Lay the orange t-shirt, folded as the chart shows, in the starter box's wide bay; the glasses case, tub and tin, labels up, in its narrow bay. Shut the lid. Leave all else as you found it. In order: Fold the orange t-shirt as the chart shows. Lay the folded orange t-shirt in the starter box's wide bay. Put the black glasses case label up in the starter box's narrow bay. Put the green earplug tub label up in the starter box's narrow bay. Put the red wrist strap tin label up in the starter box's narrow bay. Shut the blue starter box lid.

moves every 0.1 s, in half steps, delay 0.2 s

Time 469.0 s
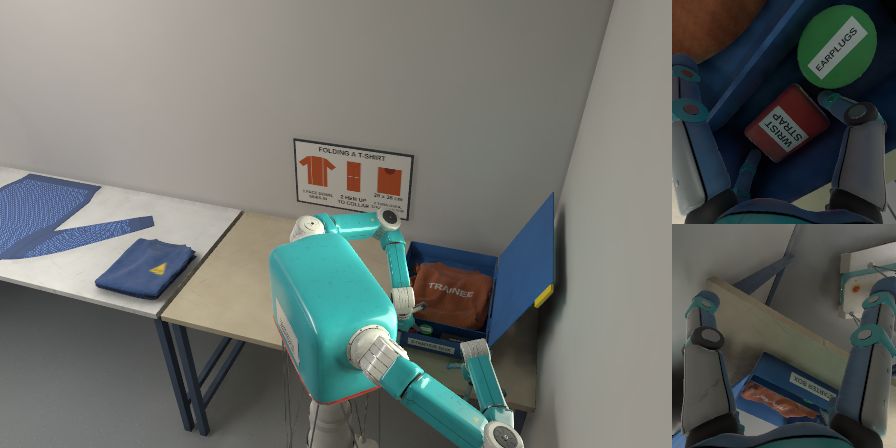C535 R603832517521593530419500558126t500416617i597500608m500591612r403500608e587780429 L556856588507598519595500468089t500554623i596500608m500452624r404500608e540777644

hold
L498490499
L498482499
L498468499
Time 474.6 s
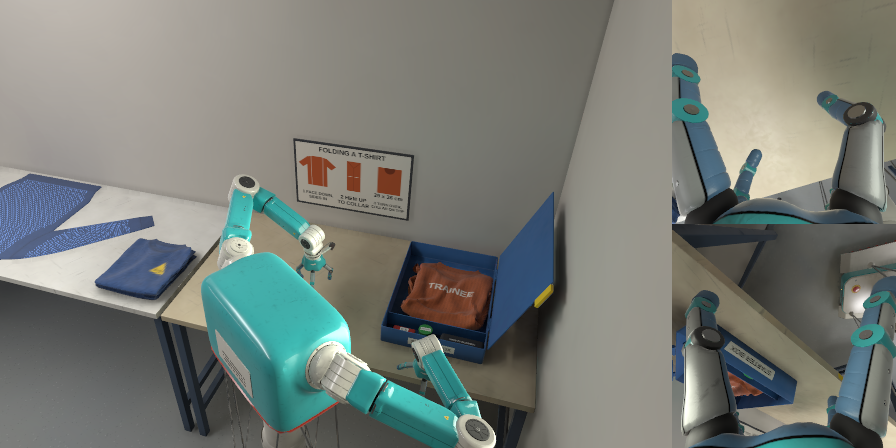C535 R567832523513593534407500537126t500418618i599500606m500583617r401500606e573780433 L478829635501598520600500492088t500553623i596500608m500452623r404500608e418748654

Rt500528509m500482506
Rt500528508m500482505
Rt500528504m500482504
Rt500521501m500482502
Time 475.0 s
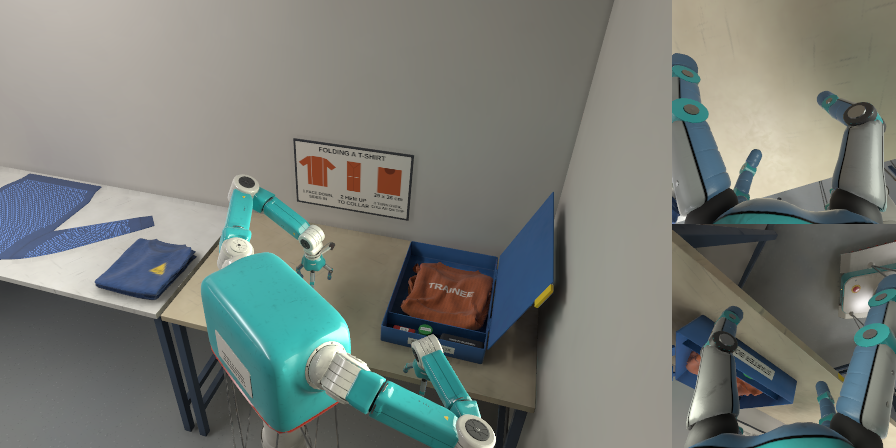C535 R566832522513593534407500537103t500447629i600500605m500562625r400500605e573780433 L478829634502598520600500492088t500553623i596500608m500452623r404500608e418748654

Rt500515499m500482501
Rt500509498m500482500
Rt500509497m500482499
Rt500510495m500482497
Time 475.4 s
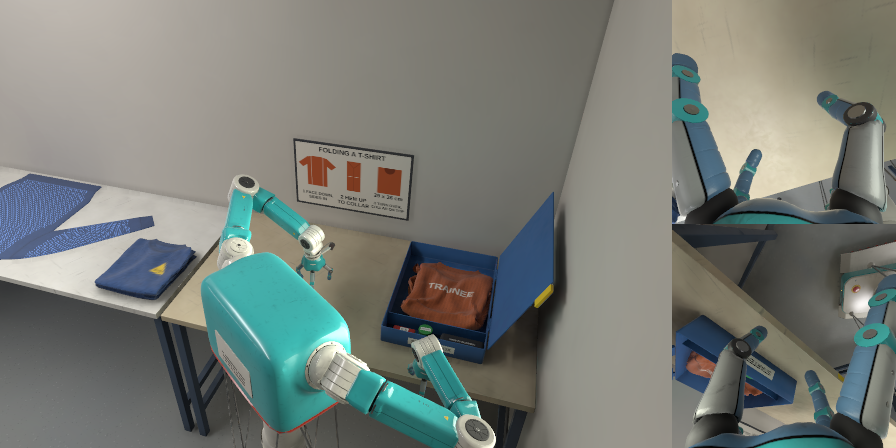C535 R566832522513593534407500537063t500467630i600500605m500544628r400500605e573780433 L478829634502598520600500492088t500553623i596500608m500452623r404500608e417748654

Rt500511494m500483496
R501496498m500487496
R506494499503500500500
R512492501508502499500
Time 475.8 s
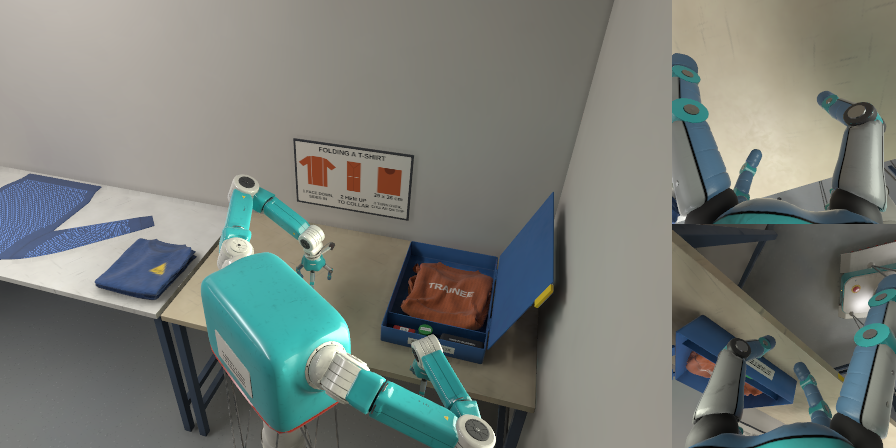C535 R566832522513593534407500537028t500481623i600500605m500522624r400500605e573780433 L478829634502598520600500492088t500553623i596500608m500452623r404500608e417748654

R519488502512504497500m500499500
R526484502515504496500
R533480502518504496500
R538480503521504496500
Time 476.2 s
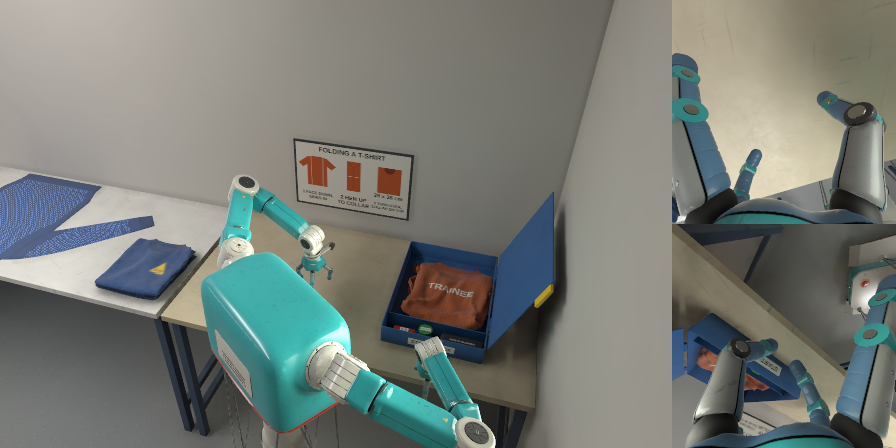C535 R571830523516590541408498539023t500482623i600500605m500519623r400500605e572778429 L478829634502598520600500492088t500553623i596500608m500452623r404500608e417748654

R539478504522504497500
R538478506522506497500
R538478509522506497500
R540478507521506496500
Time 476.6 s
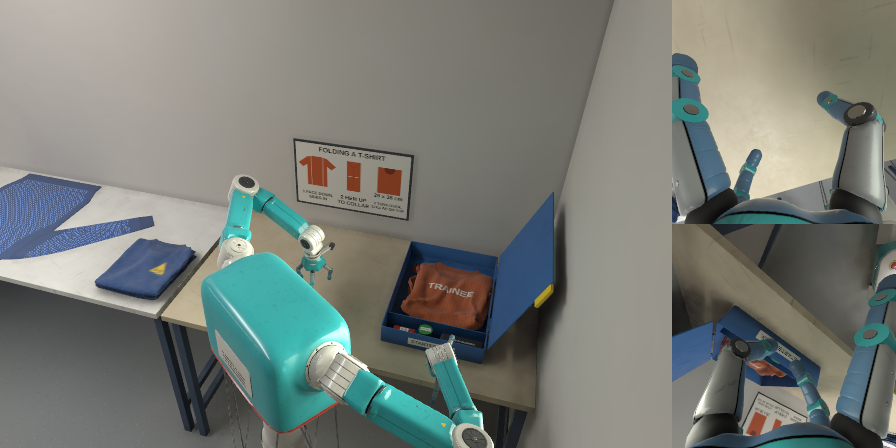C535 R580826525520581555409494542023t500482623i600500605m500519623r400500605e569775423 L478829634502598520600500492088t500553623i596500608m500452623r404500608e417748654

R540478507522504494500
R541478509524504495500
R540478510522506497500
R540478510521506496500
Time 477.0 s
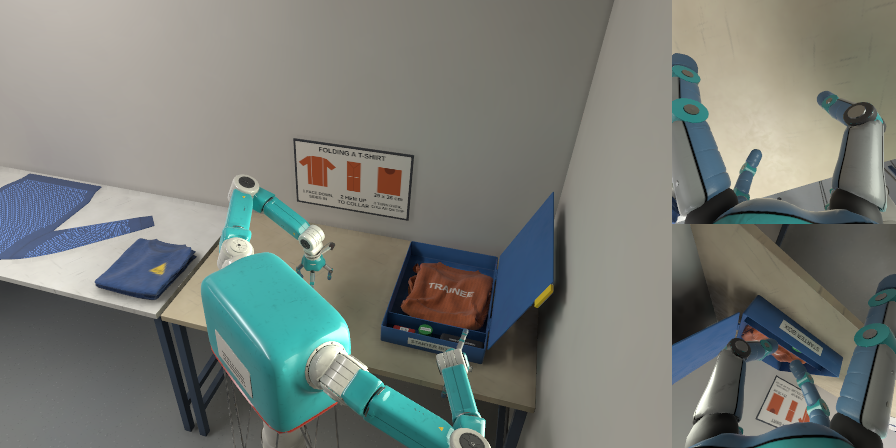C535 R589821527524570567411490544023t500482623i600500605m500519623r400500605e567774420 L478829634502598520600500492088t500553623i596500608m500452623r404500608e417748654

R540480510521506496500
R539478512524504495500
R539478512524504495500
R540478513521506496500
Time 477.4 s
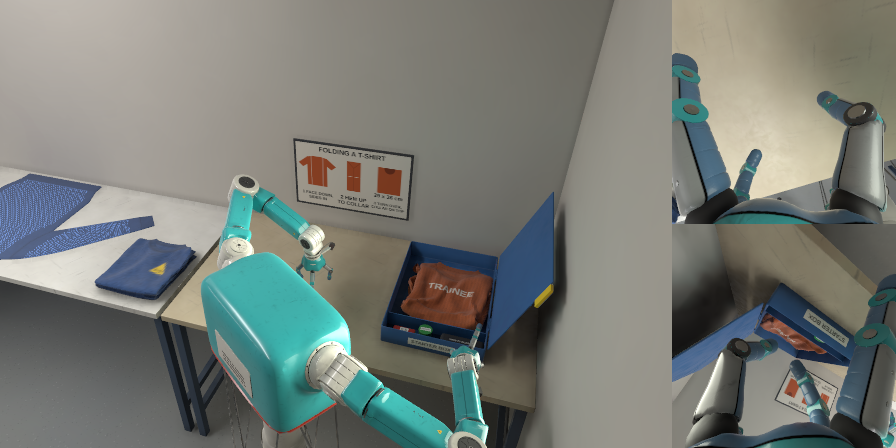C535 R598817530529558576412485545023t500482623i600500605m500519623r400500605e566776419 L478829634502598520600500492088t500553623i596500608m500452623r404500608e417748654

R542476514521506496500
R542478514522506497500
R539478514524506495500
R541478516524506495500
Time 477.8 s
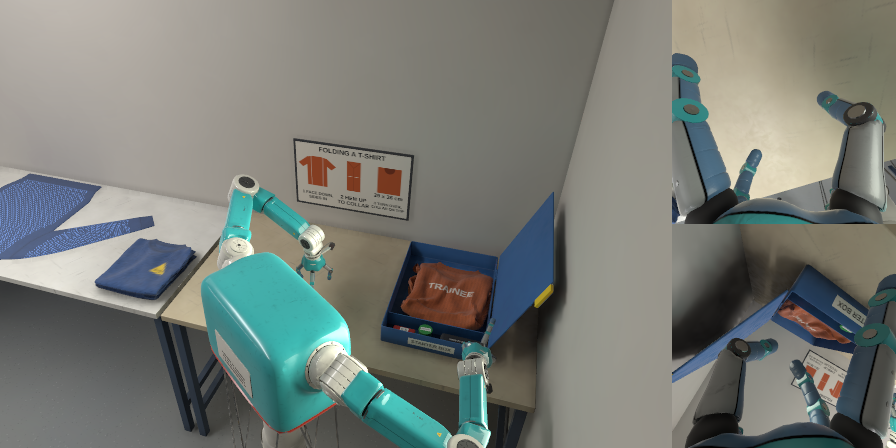C535 R608812533534543583414480546023t500482623i600500605m500519623r400500605e566780420 L478829634502598520600500492088t500553623i596500608m500452623r404500608e417748654

R542478517521504496500
R542476517521504496500
R541476519522506497500
R543476520522506497500
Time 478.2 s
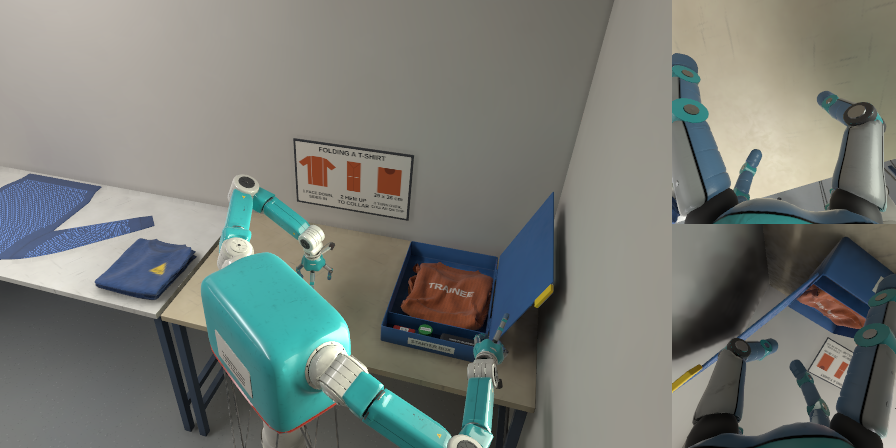C535 R617807537538528588415475545023t500482623i600500605m500519623r400500605e567785424 L478829634502598520600500492088t500553623i596500608m500452623r404500608e417748654

R542478521521506496500
R538480519519506494500
R531482516518504496500
R524484511514502498500
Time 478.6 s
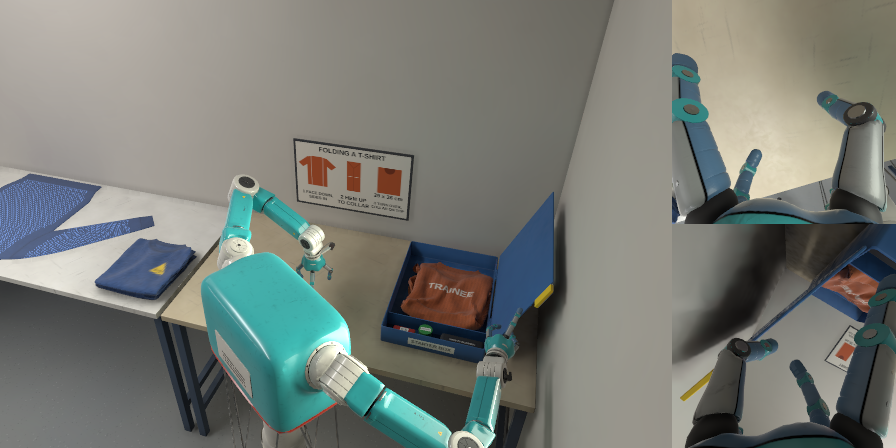C535 R627802542543512589416470545023t500482623i600500605m500519623r400500605e568790431 L478829634502598520600500492088t500553623i596500608m500452623r404500608e417748654

R517488508508502499500
R509492504504502498500
hold
hold
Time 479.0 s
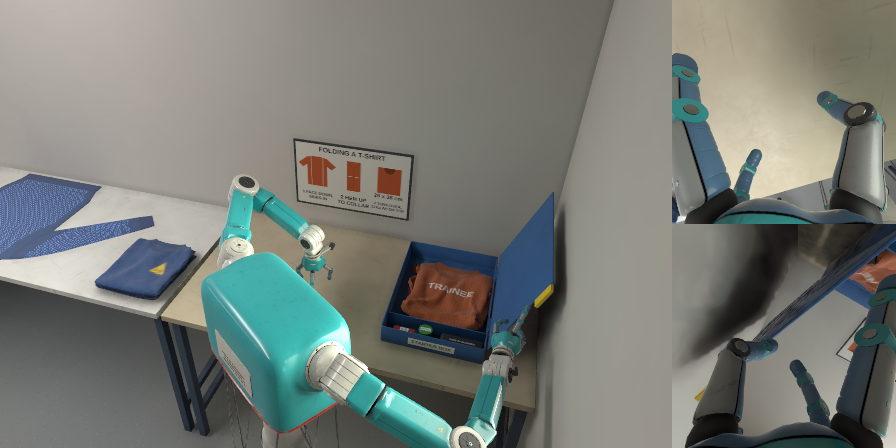C535 R631800544545505589416468544023t500482623i600500605m500519623r400500605e569791434 L478829634502598520600500492088t500553623i596500608m500452623r404500608e417748654

hold
R500498500
R504498501500500497500
R512496504498498493500
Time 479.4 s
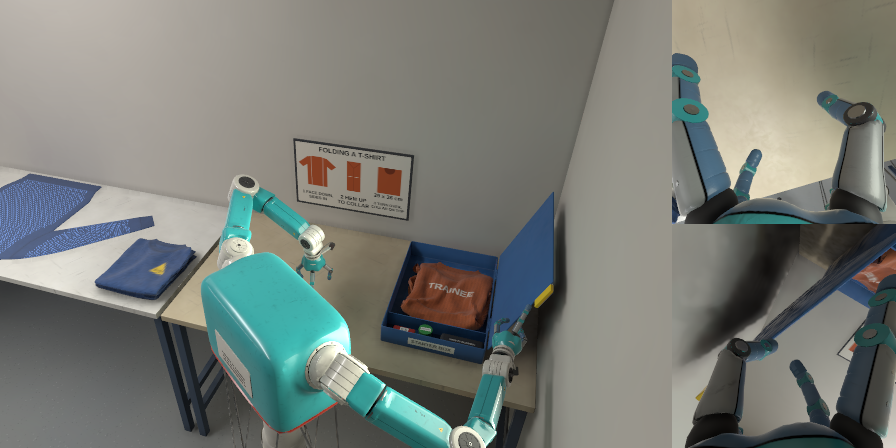C535 R631800544545505589416468544023t500482623i600500605m500519623r400500605e569791434 L478829634502598520600500492088t500553623i596500608m500452623r404500608e417748654

R515498506497498490500
R518498509498498489500
R516498512497498488500
R513496512497498488500
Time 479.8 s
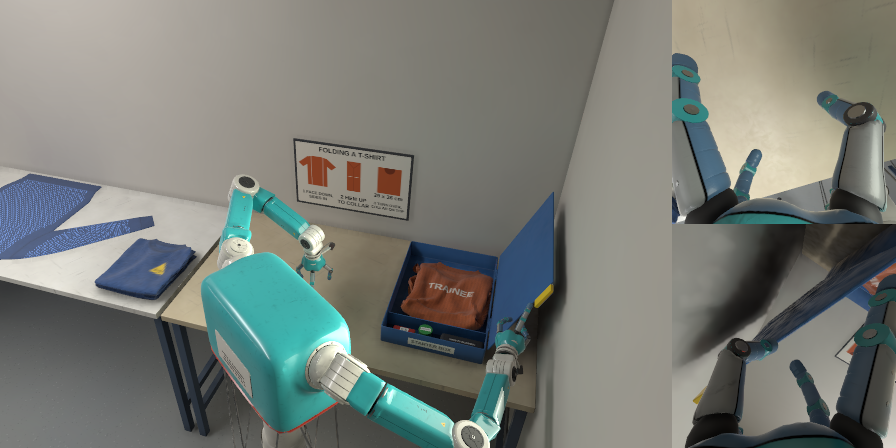C535 R635800545544503590413474543023t500482623i600500605m500519623r400500605e572788437 L478829634502598520600500492088t500553623i596500608m500452623r404500608e417748654

R509498514497498490500
R507498518
R506496519
R506498519
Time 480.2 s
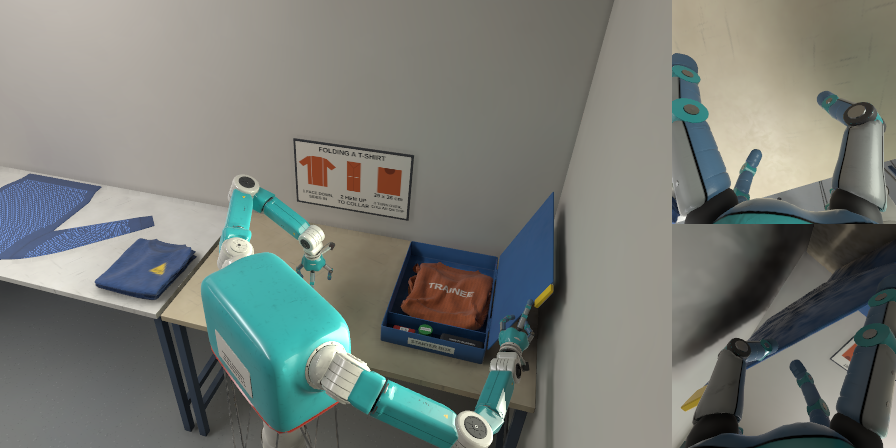C535 R637800549543502590411481542023t500482623i600500605m500519623r400500605e574786441 L478829634502598520600500492088t500553623i596500608m500452623r404500608e417748654

R507496520
R506496519
R505498516
R503498512
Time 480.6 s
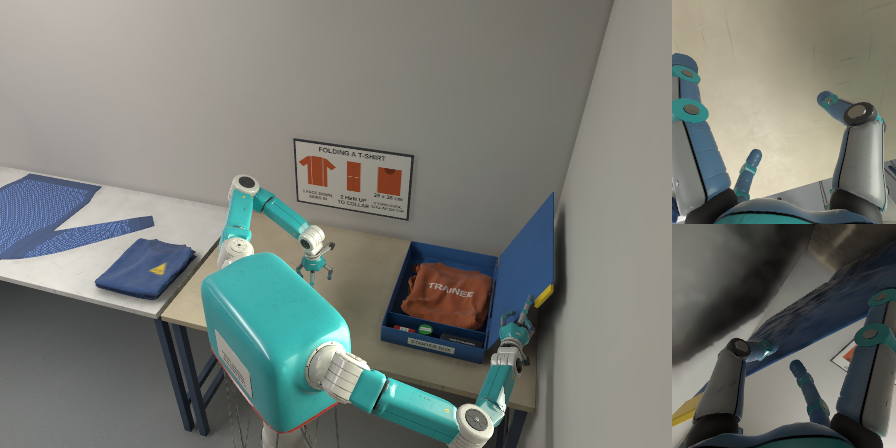C535 R639800554543502590411481542023t500482623i600500605m500519623r400500605e576786446 L478829634502598520600500492088t500553623i596500608m500452623r404500608e417748654

R501496508
R500496503
R500498500
hold
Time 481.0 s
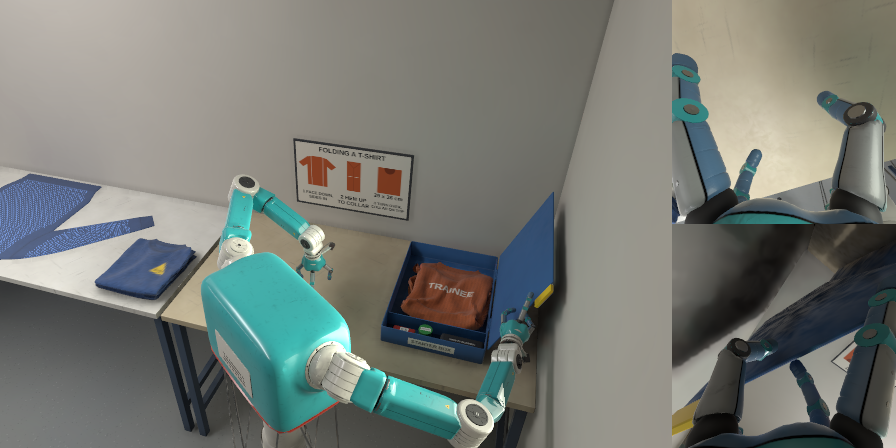C535 R639800556543502590411481542023t500482623i600500605m500519623r400500605e576786448 L478829634502598520600500492088t500553623i596500608m500452623r404500608e417748654

hold
R498492499500500497500
R498488499500498497500
R498482496498498496500
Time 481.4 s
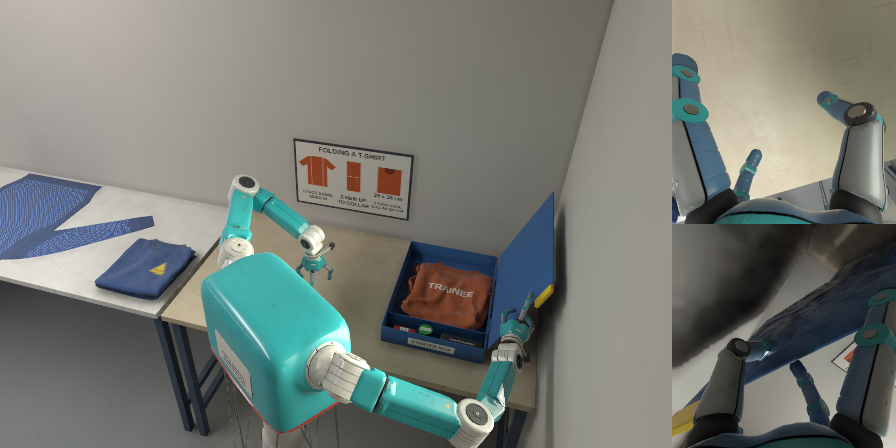C535 R640800556543502590411482542023t500482623i600500605m500519623r400500605e576786448 L478829634501598520600500492088t500553623i596500608m500452623r404500608e417748654

R498476496498496493500
R495468496499496492500
R495464496499496492500
R495462496497496490500
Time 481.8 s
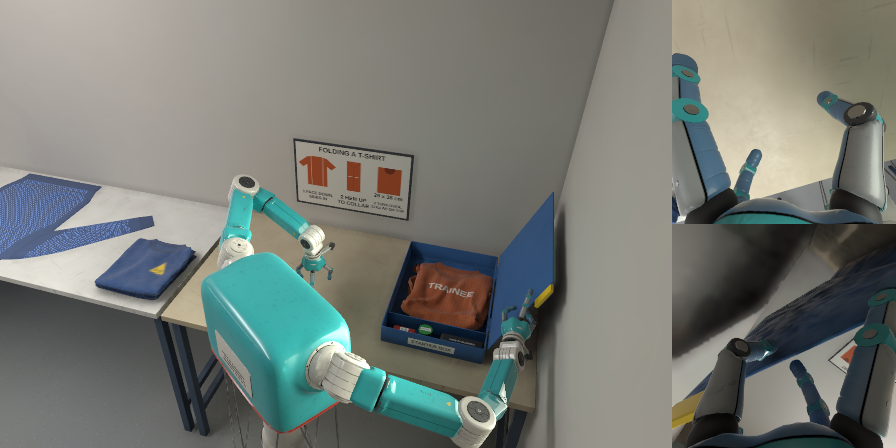C535 R639796555541502591410486541023t500482623i600500605m500519623r400500605e577783448 L478829634501598520600500492088t500553623i596500608m500452623r404500608e417748654

R494458498497494490500
R492460497499496492500t500503500
R494460498498496493500t500504500
R496462499498496493500t500505500
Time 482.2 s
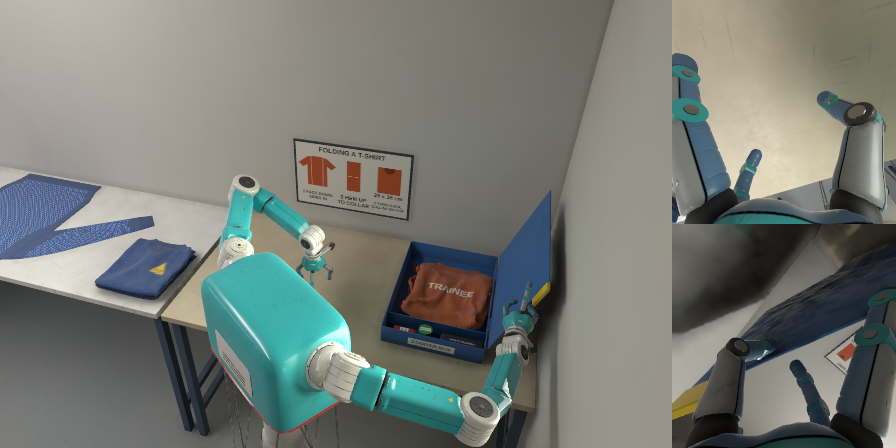C535 R638788555538500593408493538025t500481623i600500605m500519623r400500605e578775446 L478829634501598520600500492088t500553623i596500608m500452623r404500608e418748654

R496460499498498493500t500505499
R494460498498498493500t500503498
R494460498498496493500t500500498
R494460498498496493500t500497498
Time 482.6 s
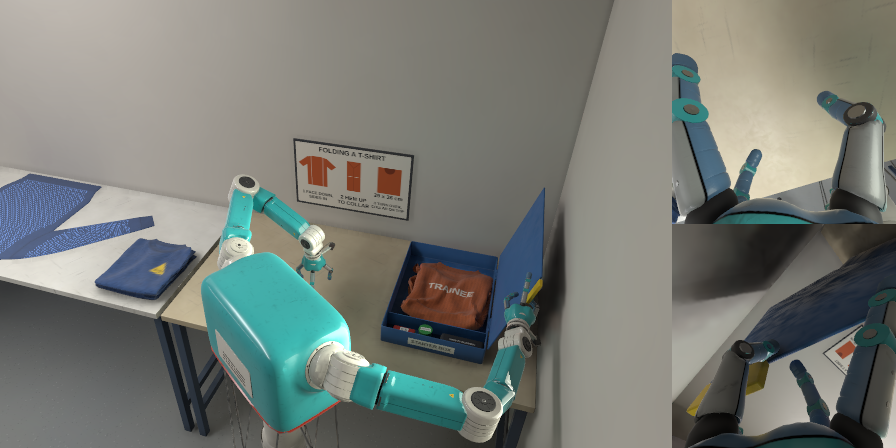C535 R638781555536501593407498536021t500484624i600500605m500519623r400500605e579771445 L478829634501598520600500492088t500553623i596500608m500452623r404500608e418748654

R490462500498498493500t500494499
R484466498499498492500t500494500
R479468494499498492500t500496501
R476468495497498490500t500500502
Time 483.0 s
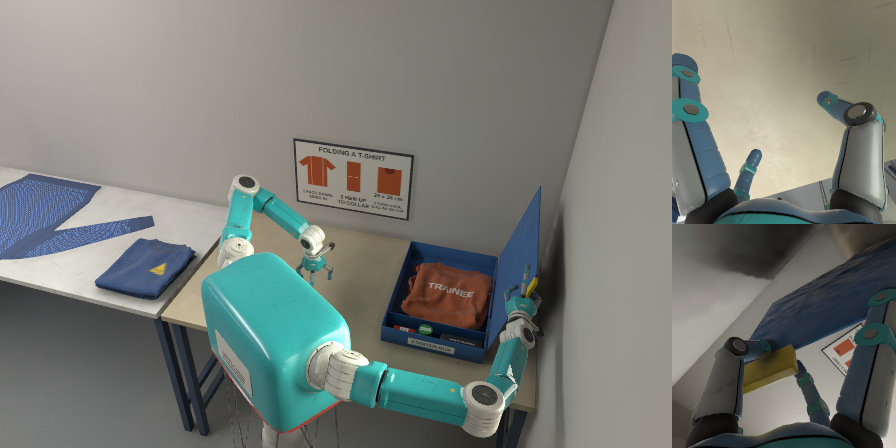C535 R636772555534500594406504534027t500478622i600500605m500519623r400500605e579764443 L478829634501598520600500492088t500553623i596500608m500452623r404500608e418748654

R474468495497498490500t500506502
R472474497497498490500t500511501
R471482498496498489500t500514499
R473490500497498490500t500512497
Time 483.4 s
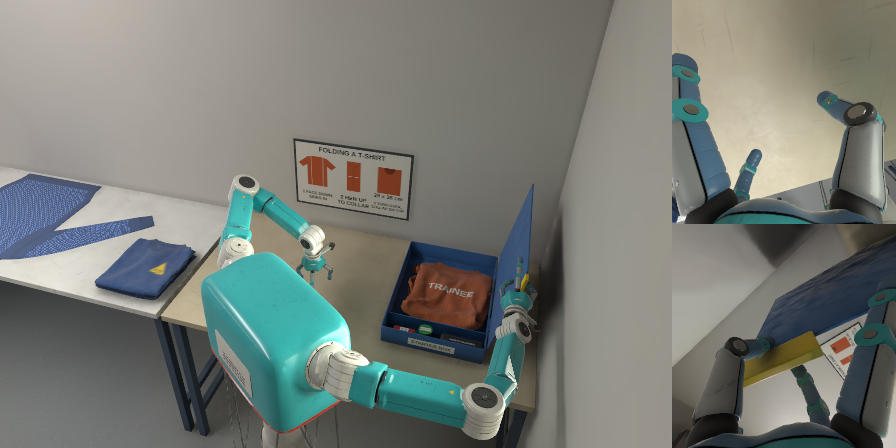C535 R631767554532500595406511532026t500479625i600500605m500519623r400500605e579762441 L478829634501598520600500492088t500553623i596500608m500452623r404500608e418748654

R474494501498498493500t500507496
R479496502496498495500t500497496
R487496500498498496500t500491497
R493496500t500489501
